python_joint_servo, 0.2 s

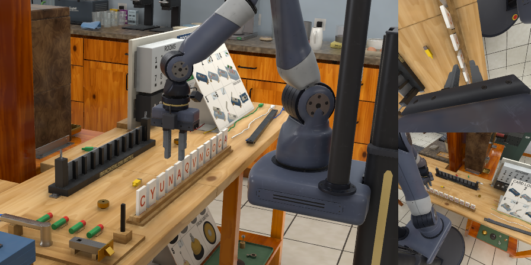R joints -38 26 107 0 48 -54, 340 217 919, -1 -1 -100, -100 -3 1, 26. Torso joints 498. Base. Camera -239 1512 1389, 36 -89 -28, -92 -38 5
arm.servo_j([-0.658, 0.448, 1.873, -0.001, 0.832, -0.943])
arm.gripper.move(0.026)
torso.move(0.498)
base.move(0.000, 0.000, 0.000)

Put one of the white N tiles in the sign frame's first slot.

arm.servo_j([-0.668, 0.482, 1.870, 0.007, 0.795, -0.935])
base.move(0.000, 0.000, -0.001)
